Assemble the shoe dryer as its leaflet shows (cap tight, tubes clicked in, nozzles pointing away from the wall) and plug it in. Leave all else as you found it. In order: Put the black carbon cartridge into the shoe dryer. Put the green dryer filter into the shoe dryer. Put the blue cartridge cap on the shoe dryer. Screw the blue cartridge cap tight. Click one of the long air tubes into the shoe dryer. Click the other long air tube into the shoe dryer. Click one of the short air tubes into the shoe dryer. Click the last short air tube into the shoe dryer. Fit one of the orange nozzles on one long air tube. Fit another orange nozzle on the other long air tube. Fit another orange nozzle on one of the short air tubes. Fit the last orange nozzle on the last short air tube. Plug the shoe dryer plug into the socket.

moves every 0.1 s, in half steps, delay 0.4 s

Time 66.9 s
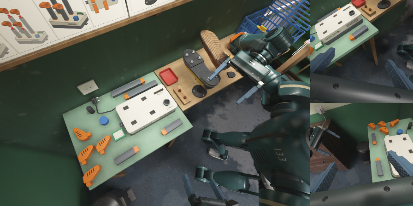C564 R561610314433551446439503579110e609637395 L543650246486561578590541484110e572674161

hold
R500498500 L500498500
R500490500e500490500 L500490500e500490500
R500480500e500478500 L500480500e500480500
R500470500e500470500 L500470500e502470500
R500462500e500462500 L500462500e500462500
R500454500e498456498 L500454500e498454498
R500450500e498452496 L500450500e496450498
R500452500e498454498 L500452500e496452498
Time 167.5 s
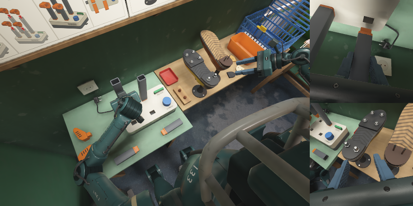C564 R598639363425561524531501595052e673622285 L464660327467578553415499448034e442656249

hold
L498504500e494496497
L498508498
L498508498
L500508498
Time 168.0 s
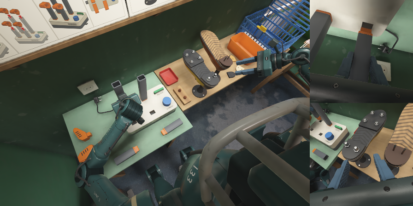C564 R598639363425561524531501595052e673622285 L464662327467578553415499448034e442657248

L500510498
L500512500
L500512500
L500510500
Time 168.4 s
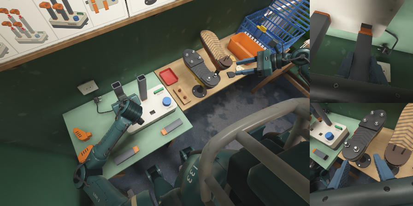C564 R598639363425561524531501595052e673623285 L463663327467578553415499448034e441657247

L498510500
R500500500 L498512502502500500500
L498512502
L498512502
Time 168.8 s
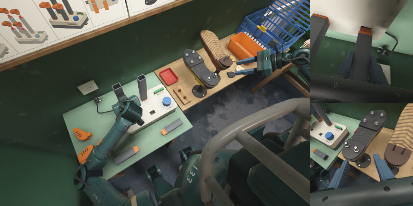C564 R598639363425561524531501595052e673623285 L463666326467578553415499448034e441658246

L498512502
L498510502
L498510502
L498516502
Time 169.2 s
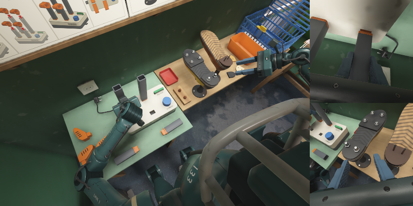C564 R598639363425561524531501595052e673623285 L463668326467578553415500448034e441659245

L498520502
L496526502
L496530504
L496534502
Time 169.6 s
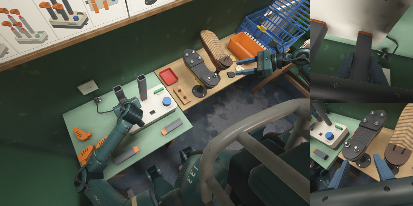C564 R599639363425561524531501595052e673623285 L463670326467578554415500448034e441659244

L498502502
L498502502498500498500
hold
hold
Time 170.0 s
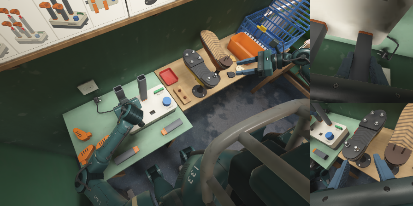C564 R599639363424561524531501595052e674623285 L464670326466577555415500448035e441660244

hold
hold
L496502502
L496498502
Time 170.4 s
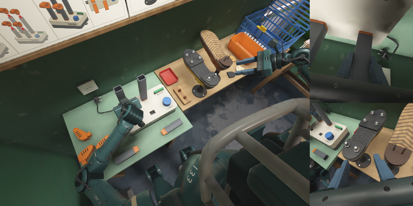C564 R598639363425561524531501595052e673623285 L464670326466577554415499448034e442660244

L496494502498500498500
L496490502
L498500500
hold
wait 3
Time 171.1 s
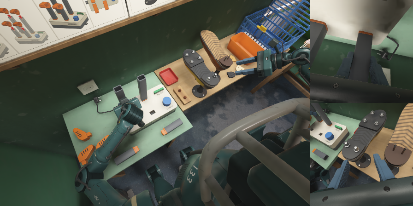C564 R598639363425561524531501595052e673623285 L464670326466577554415499448034e442660244

hold
L496502502500498498518
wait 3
L503488494498500500500
L508466485
L513446472497498494500
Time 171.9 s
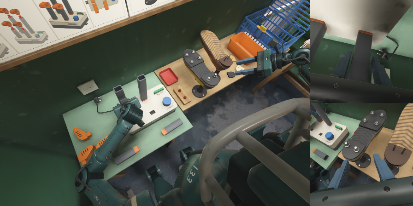C564 R598639363425561524531501595052e673623285 L463670326466577554415500447049e442660244

L513436456496490484500e490472519
L507444441493478471508e471456507
L498466428489466453500e460452482
L491486421485458441500e452458451
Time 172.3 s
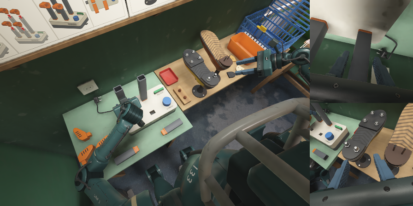C564 R598639363425561524531501595052e673623285 L464667325466578553415499447052e441659245

L489500419485456437500e447458424
L489510421485454437500e453470405
L489518423485454437500e470494393
L489524423484454435500
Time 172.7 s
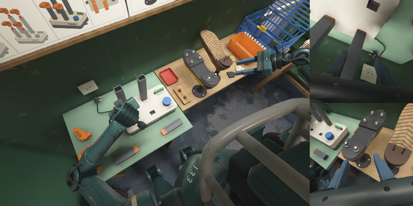C564 R598639363425561524531501595052e673623285 L465655311479588543429517431060e433649242

L489528423484454435500
L488526429485460443500
L489524443489466455500
L491524453489470461500
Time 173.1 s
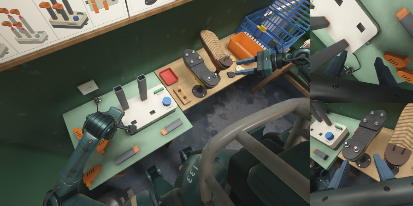C564 R598639363424561524531501595052e673623285 L463657293510595531469532410060e426646219

L491526457490474465500e523498419
L491528457490474465500e541540437
L493534457492474463500e563578452
L493538455490474465500e572584460
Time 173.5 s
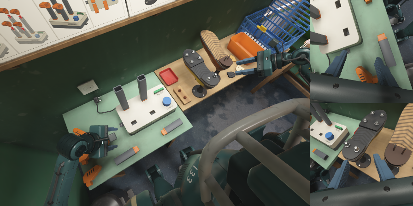C564 R598639363424561524531501595052e673623285 L461663279537588529509527404060e428643194

L494552450489472461500
L496568450487468457500e578542441
L502566468491478471500
L511552493497492488500
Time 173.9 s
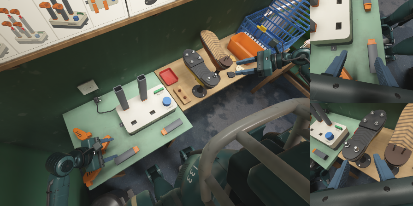C564 R598639363425561524531501595052e674623285 L460668270554577532534515407060e440656182

L511530505
L504510504498500500500
hold
L500500500
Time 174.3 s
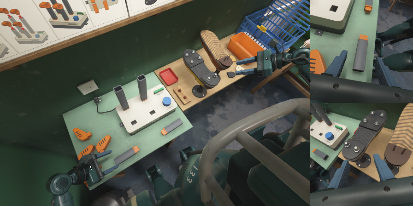C564 R598639363425561524531501595052e673623285 L460681262565565539552499415060e452663173

L502502500
L508512503
L517524506502502502500
L521534510
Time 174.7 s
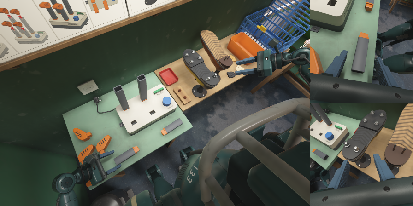C564 R598639363425561524531501595052e673623285 L461683262565565539552498415060e453663173

L521540510
L517538510
L513534509
L511526507
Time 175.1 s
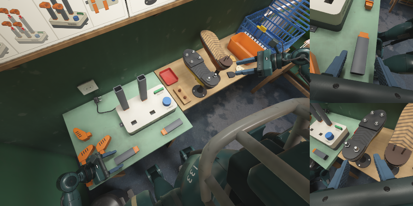C564 R598639363425561524531501595052e673623285 L463687263565565539552499414060e454664173

L509522505
L504514502
hold
L500500500
